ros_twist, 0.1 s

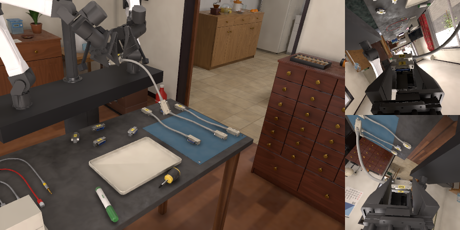R 273 -37 260, 13 75 -65, -94 -12 -32, 53. L 261 15 278, 18 -95 -24, 94 10 32, 54. Camera 1087 -762 617, -51 73 -46, 79 60 8

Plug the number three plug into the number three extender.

right_twist: {linear: {x: -0.002, y: -0.009, z: -0.006}, angular: {x: -0.03, y: 0.02, z: -0.01}}
right_gripper: {position: 0.043}
left_twist: {linear: {x: 0.003, y: -0.029, z: -0.015}, angular: {x: 0.00, y: 0.00, z: 0.00}}
left_gripper: {position: 0.044}
